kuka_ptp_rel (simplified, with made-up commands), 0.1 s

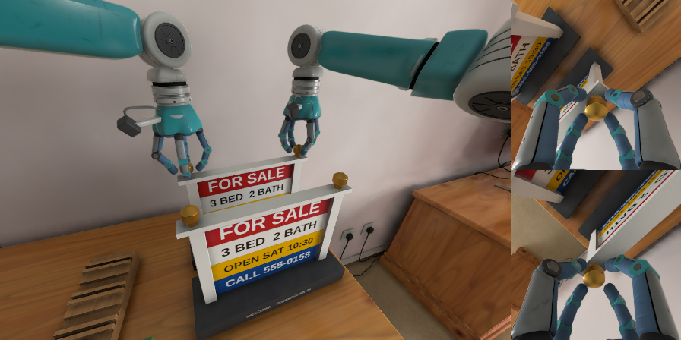R joints 63 28 -40 62 58 -101 26, 576 -214 267, 0 0 -100, 99 14 0, 34, tips 0 -24 123, 24 0 123, 0 24 123, -24 0 123. L joints 80 21 -74 64 83 -85 -25, 526 54 263, -1 0 -100, -12 99 0, 35, tips 0 24 123, 24 0 124, 0 -24 123, -24 0 123. Torso joints 581. Base. Head -12 29. Camera 166 -18 442, 86 -18 -48, -20 -98 0

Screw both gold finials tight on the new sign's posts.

R: PTP_REL {A1 0.47, A2 0.41, A3 -1.18, A4 -0.07, A5 1.14, A6 0.60, A7 -11.01}
R: GRIP(34.9)
L: PTP_REL {A1 -0.33, A2 0.01, A3 0.59, A4 0.56, A5 -0.98, A6 -0.31, A7 12.13}
L: GRIP(34.7)
